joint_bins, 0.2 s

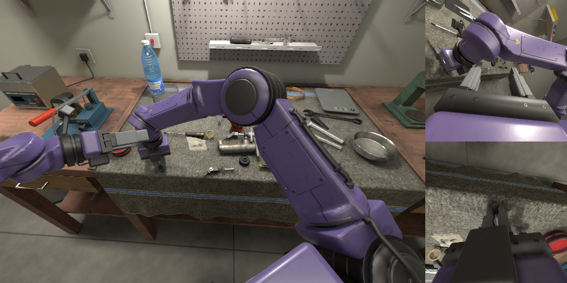R joints 121 -1 32 74 129 67 33, 571 -58 914, 0 0 -100, 22 97 0, 13. L joints 137 34 41 109 46 -32 129, 505 -24 1125, 16 -92 -34, -64 -36 68, 59. Torso joints 740. Camera 122 -38 1457, 62 -33 -72, -47 -88 0

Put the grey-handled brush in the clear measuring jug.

130 128 129 128 128 130 127 0 128 128 128 128 128 128 128 161 128
